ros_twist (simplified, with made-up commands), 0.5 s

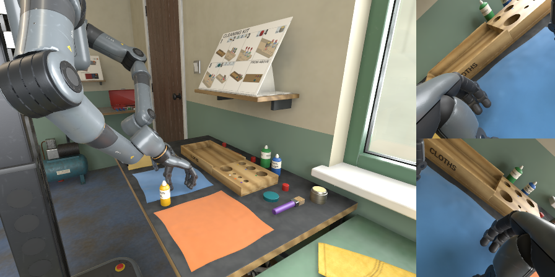R 343 -229 24, 0 1 -100, 100 -7 0, 46, tips 16 16 124, 26 78 125, 6 79 125, -15 79 121. L 361 -45 24, 1 0 -100, -100 7 -1, 47, tips 17 -15 123, 26 -78 124, 6 -78 124, -15 -79 121. Camera 37 -895 417, 52 80 -29, 84 -55 -1

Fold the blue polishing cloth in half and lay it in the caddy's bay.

right_twist: {linear: {x: 0.000, y: 0.000, z: -0.008}, angular: {x: 0.00, y: 0.00, z: 0.00}}
right_gripper: {position: 0.047}
right_thumb: {thumb_x: 0.000, thumb_y: 0.000, thumb_z: 0.000}
right_index: {index_x: 0.000, index_y: 0.000, index_z: 0.000}
right_middle: {middle_x: 0.000, middle_y: 0.000, middle_z: 0.000}
right_ring: {ring_x: 0.000, ring_y: 0.000, ring_z: 0.000}
left_twist: {linear: {x: -0.001, y: 0.000, z: -0.008}, angular: {x: 0.00, y: 0.00, z: 0.00}}
left_gripper: {position: 0.047}
left_thumb: {thumb_x: 0.000, thumb_y: 0.000, thumb_z: 0.000}
left_index: {index_x: 0.000, index_y: 0.000, index_z: 0.000}
left_middle: {middle_x: 0.000, middle_y: 0.000, middle_z: 0.000}
left_ring: {ring_x: 0.000, ring_y: 0.000, ring_z: 0.000}
